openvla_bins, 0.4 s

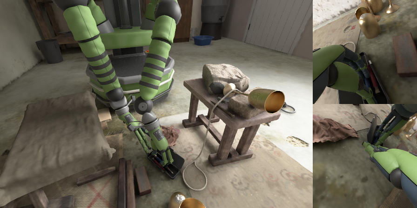R -122 173 760, -5 77 63, 66 50 -55, 31, tips 63 122 85, 27 162 112, 4 174 118. L 7 239 647, -2 80 60, -69 -45 57, 46, tips 15 -9 146, 23 -70 143, 6 -71 143. Camera 584, -4 -83 -56

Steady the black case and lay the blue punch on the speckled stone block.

128 128 128 128 128 128 65 128 128 128 128 128 128 128 128 128 127 124 125 124 130 125 92 128 124 129 128 132 128 127 131 127
